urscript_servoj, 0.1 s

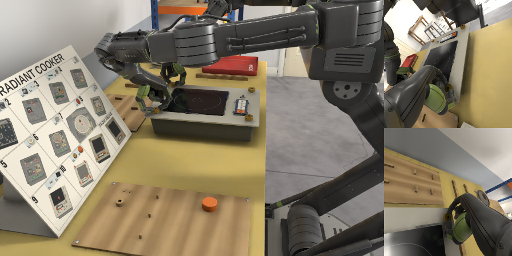R joints 85 26 -103 104 47 -92 116, 503 -109 67, 1 -1 -100, 84 -54 1, 6, tips 11 32 107, 19 61 109, 7 45 63, -10 42 56, -22 42 51. L joints 83 17 -98 50 126 -91 -113, 508 100 67, 0 -1 -100, 79 61 -1, 6, tips 25 -33 107, 18 -63 109, 6 -45 63, -10 -42 56, -22 -42 51. Torso joints 354. Base. Camera 230 984 506, 16 -87 -47, -98 -18 0
servoj([1.4824, 0.4474, -1.8017, 1.8094, 0.8277, -1.6082, 2.0261]) # right
rq_move(238) # right
set_thumb([0.011, 0.032, 0.107]) # right
set_index([0.019, 0.061, 0.109]) # right
set_middle([0.007, 0.045, 0.063]) # right
set_ring([-0.010, 0.042, 0.056]) # right
set_little([-0.022, 0.042, 0.051]) # right
servoj([1.4442, 0.2994, -1.7080, 0.8711, 2.1997, -1.5935, -1.9735]) # left
rq_move(238) # left
set_thumb([0.025, -0.033, 0.107]) # left
set_index([0.018, -0.063, 0.109]) # left
set_middle([0.006, -0.045, 0.063]) # left
set_ring([-0.010, -0.042, 0.056]) # left
set_little([-0.022, -0.042, 0.051]) # left
set_torso([0.354])
set_base([0.000, 0.000, 0.0000])

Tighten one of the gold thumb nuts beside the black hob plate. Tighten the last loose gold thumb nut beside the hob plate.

servoj([1.4462, 0.3844, -1.7601, 1.7191, 0.8835, -1.7275, 2.1593]) # right
rq_move(255) # right
set_thumb([0.023, 0.056, 0.092]) # right
set_index([0.023, 0.038, 0.092]) # right
set_ring([-0.011, 0.042, 0.056]) # right
servoj([1.4440, 0.2136, -1.7175, 0.7574, 2.1478, -1.7277, -2.1638]) # left
rq_move(255) # left
set_thumb([0.018, -0.055, 0.092]) # left
set_index([0.024, -0.038, 0.090]) # left
set_middle([0.007, -0.045, 0.063]) # left
set_ring([-0.011, -0.042, 0.056]) # left
set_little([-0.021, -0.041, 0.051]) # left
set_base([0.000, 0.000, 0.0005])
